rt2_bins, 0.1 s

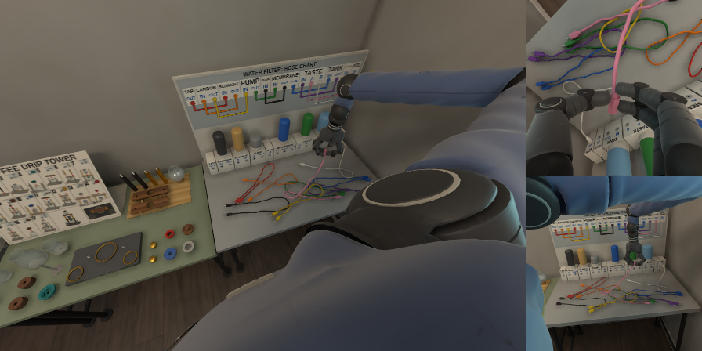R 495 -704 217, 2 -5 -100, 81 59 -1, 6, tips 0 -16 157, 15 10 161, -15 15 160. Base. Head -34 52. Camera 115 -54 905, 51 -35 -79, -57 -82 0

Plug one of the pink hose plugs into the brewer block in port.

0 132 107 126 123 132 140 255 128 128 128 128 128 128 128 128 128 128 128 128 128 128
